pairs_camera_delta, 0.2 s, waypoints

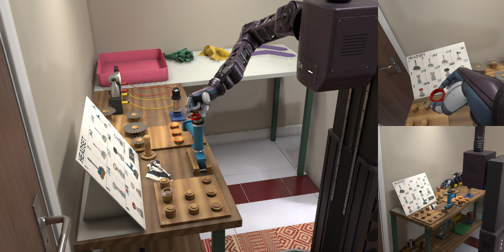R 21 -34 1194, -15 88 -45, -98 -6 20, 18, tips 12 18 105, 12 58 105, 5 38 53, -9 36 47, -18 35 43. Base. Camera 1557, -4 -89 -46

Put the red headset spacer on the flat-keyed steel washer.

position x=+4 y=-21 z=+38 rotation rx=+0.0 ry=-6.0 rz=-2.6 grip=-15 thumb thumb_x=+1 thumb_y=+12 thumb_z=-2 index index_x=+2 index_y=-11 index_z=-3 middle middle_x=+0 middle_y=+0 middle_z=+0 ring ring_x=+0 ring_y=+0 ring_z=+0 little little_x=+0 little_y=+0 little_z=+0
